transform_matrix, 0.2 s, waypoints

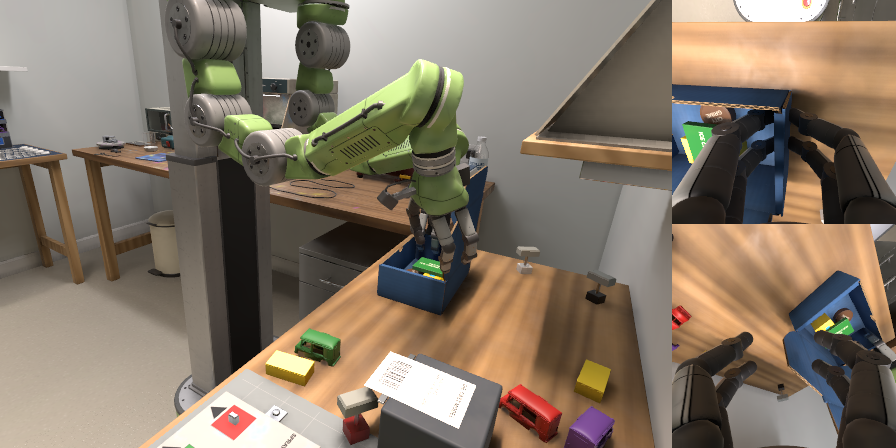R 569 -163 946, 8 34 -94, -75 64 17, 65, tips 18 -41 147, 18 40 146, -18 40 146, -18 -41 146. L 469 111 823, 0 -13 -99, -1 99 -13, 3, tips 18 10 145, 18 -9 146, -18 -9 146, -18 10 146. Base. Camera 731 -765 1199, -49 80 -34, 85 53 3
right matrix: -0.654 -0.752 0.082 0.569 -0.691 0.638 0.340 -0.163 -0.308 0.166 -0.937 0.946; gripper: 0.065; thumb: 0.018 -0.041 0.147; index: 0.018 0.040 0.146; middle: -0.018 0.040 0.146; ring: -0.018 -0.041 0.146
left matrix: -1.000 -0.005 0.002 0.469 -0.005 0.991 -0.135 0.111 -0.001 -0.135 -0.991 0.823; gripper: 0.003; thumb: 0.018 0.010 0.145; index: 0.018 -0.009 0.146; middle: -0.018 -0.009 0.146; ring: -0.018 0.010 0.146
base: 0.000 0.000 0.000

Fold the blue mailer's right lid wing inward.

right gripper: 0.066; index: 0.018 0.041 0.146; middle: -0.018 0.041 0.146
left matrix: -1.000 -0.006 0.003 0.468 -0.006 0.990 -0.138 0.110 -0.002 -0.138 -0.990 0.826; gripper: 0.000; thumb: 0.018 -0.014 0.131; index: 0.018 0.027 0.121; middle: -0.018 0.026 0.121; ring: -0.018 -0.026 0.123
